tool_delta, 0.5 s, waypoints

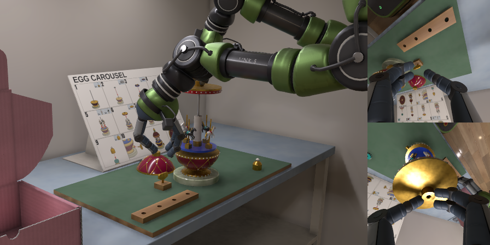R 36 151 1123, -29 94 -18, 16 -14 -98, 16, tips 0 -17 129, 12 17 131, -12 15 130. L -61 279 951, -9 94 33, -96 0 -26, 20, tips 0 -1 141, 12 -38 147, -12 -38 147. Base. Camera 422, 1 22 98, 100 -3 0

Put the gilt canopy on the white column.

R521491560500500500484t500503498i500494497m500499500 L500500500500500500499t500500500i500499500m500499500 B500500500
